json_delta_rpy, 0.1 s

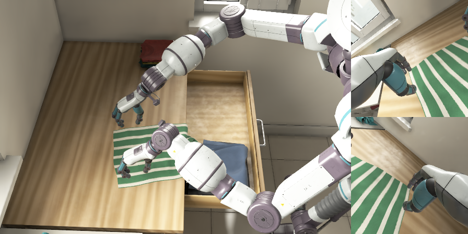R 865 -213 191, 0 0 -100, 99 14 0, 49, tips 22 23 153, 30 93 155, 6 93 154. L 820 49 190, 1 0 -100, -99 -14 -1, 51, tips 22 -22 153, 29 -94 154, 5 -93 154. Base. Camera 682 1061 1618, -1 -67 -74, -100 1 1

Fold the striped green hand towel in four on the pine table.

{"right": {"position": {"x": -9.5, "y": -0.4, "z": 0.6}, "grip": 0.29, "thumb": {"thumb_x": 0.1, "thumb_y": 11.2, "thumb_z": -2.0}, "index": {"index_x": 0.0, "index_y": -7.2, "index_z": -1.0}, "middle": {"middle_x": 0.0, "middle_y": -4.2, "middle_z": -1.0}}, "left": {"position": {"x": -8.0, "y": -1.6, "z": 0.1}, "grip": 0.42, "thumb": {"thumb_x": 0.1, "thumb_y": 4.1, "thumb_z": 0.0}, "index": {"index_x": 0.0, "index_y": -4.1, "index_z": 0.0}, "middle": {"middle_x": 1.0, "middle_y": -2.3, "middle_z": 0.2}}}
